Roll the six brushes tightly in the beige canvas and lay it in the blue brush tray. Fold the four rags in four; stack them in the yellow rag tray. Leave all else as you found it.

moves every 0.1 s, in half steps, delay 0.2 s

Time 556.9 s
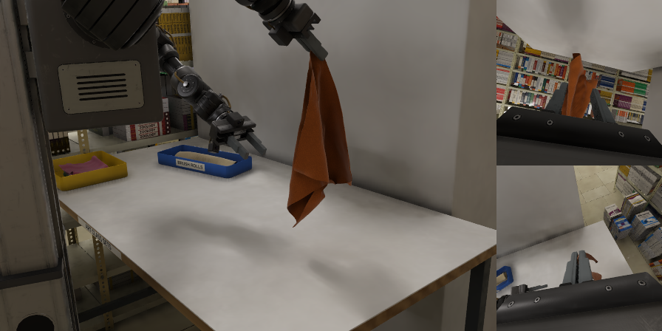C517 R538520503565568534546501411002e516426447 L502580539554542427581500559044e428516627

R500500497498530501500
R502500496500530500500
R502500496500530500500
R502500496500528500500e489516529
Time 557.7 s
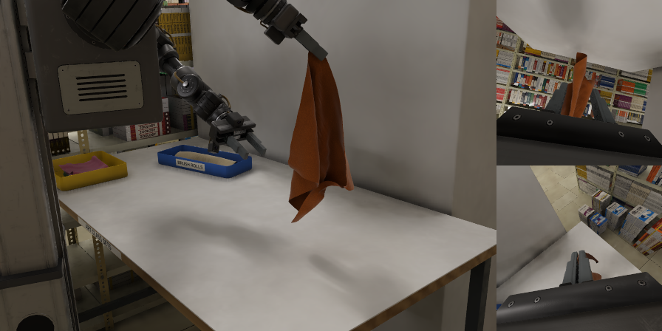C517 R538520502573568507510501400002e505427462 L502580539554542427581500559044e428516627

R502500499500510500500e515518506
R500498497499510498500e512516509
R502500496499512498500
R502500496500512500500e507514509
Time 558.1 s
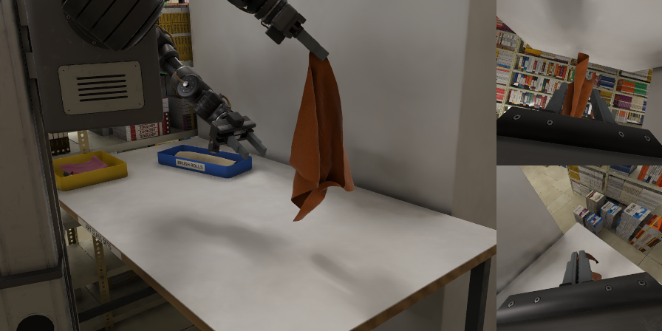C517 R539520502573568502502500400002e507430464 L502580539554542427581500559044e428516627

R502500496500512500500
R500500497500508500500
hold
R500500500500502500500
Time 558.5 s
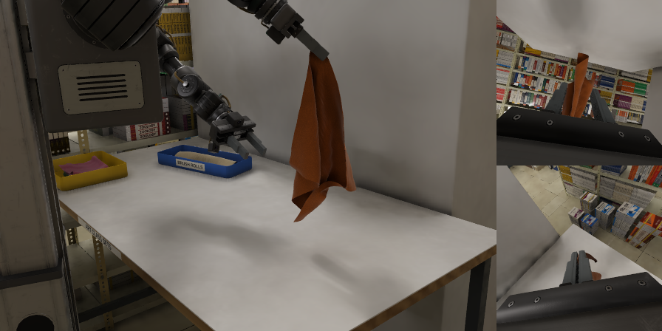C517 R539520501573568496495500400002e509433465 L503580539554542427581500559044e428516627

hold
hold
hold
hold
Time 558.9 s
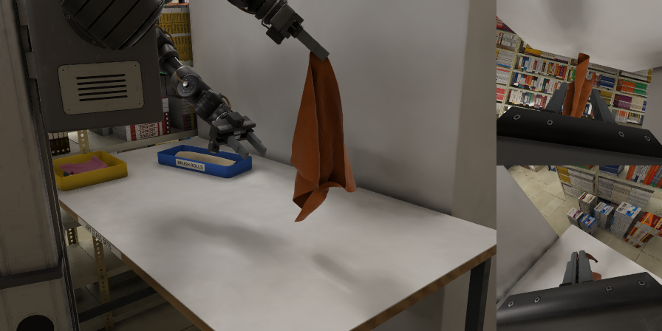C517 R539520501573568495493500400002e509433466 L502580539554542427581500559044e428516627

hold
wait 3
L504496489499500498500
L510494480498500497497
L514490469495500496500
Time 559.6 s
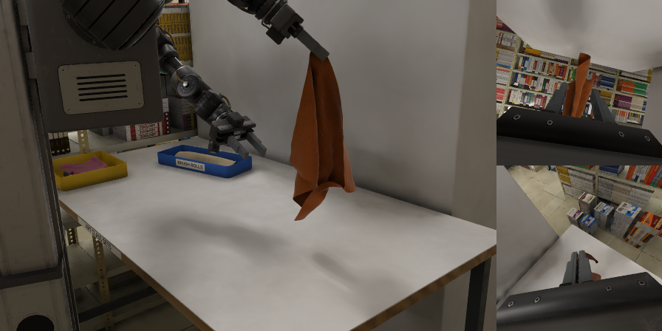C517 R539520501573568495493500400002e509433466 L502580539554542427581500559044e428516627

L516490462495500496500
L518488458494500495500
L518488458494500495500
L518486458494500495496
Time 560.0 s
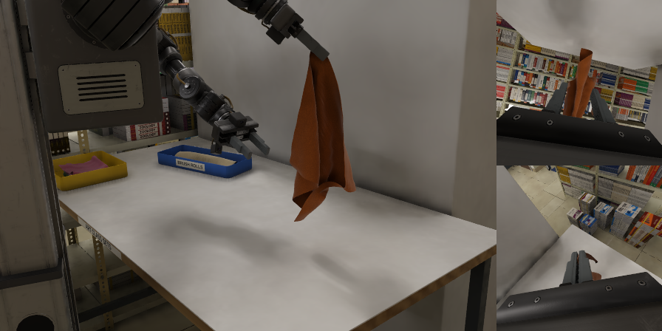C517 R539520501573568495493500400002e509433466 L505579534554539426581500559044e432519626

L518486458494500495494
L518488458494500495500
L518488458494500495500e533518484
L518488458494500495500
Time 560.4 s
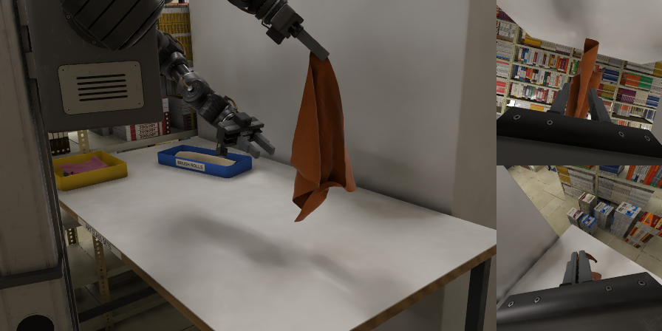C517 R539520501573568495493500400002e509433466 L509576525556534424581500559035e437523624

L518488458494500495496
L518490461494500495500
L518488461494500495500
L515490468495500496500
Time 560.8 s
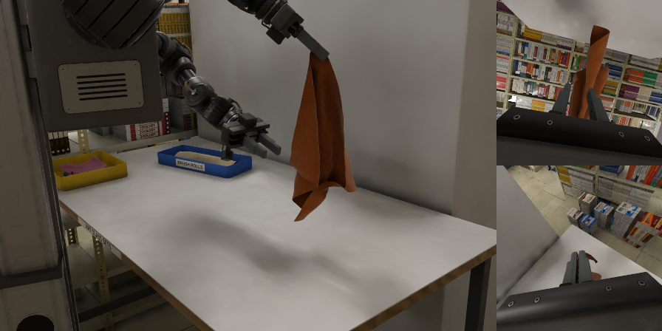C517 R539520501573568495493500400002e509433466 L512574517557529423581500559031e443527620

L510492477
L506496488
hold
hold
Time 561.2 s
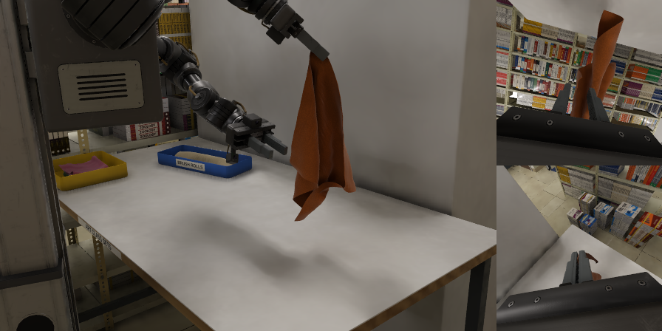C517 R539520501573568495493500400002e509433466 L515572511557525422581500559031e448531617

L497500500499500498500
hold
hold
hold
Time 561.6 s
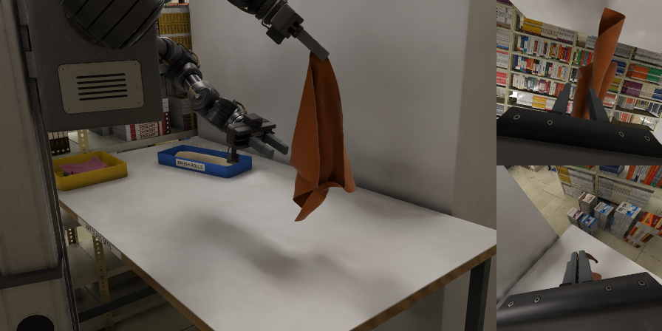C517 R539520501573568495493500400002e509433466 L515572510557524422581500559031e448531617

L505502494
L510502487500500500497
L515504481
L516504478
L516506475
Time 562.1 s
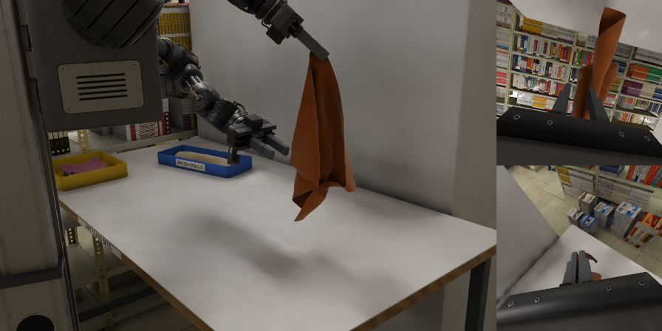C517 R539520501573568495493500400002e509433466 L516572509557524422581500559030e449532616

L518506474e529510482
L519506475e531508481
L519506475
L519506475500500500497
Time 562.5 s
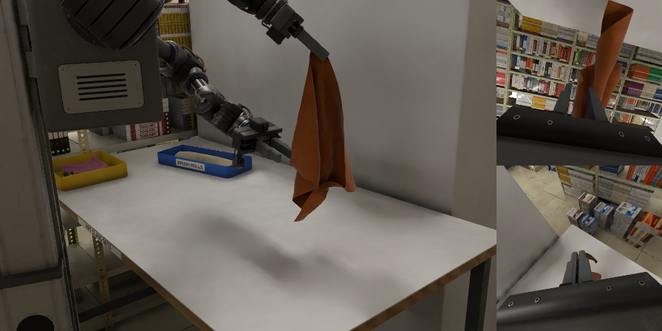C517 R539520501573568495493500400002e509433466 L519574505557524422581500559028e454535612

L516506475500500500497
L512504480
L510504487
hold
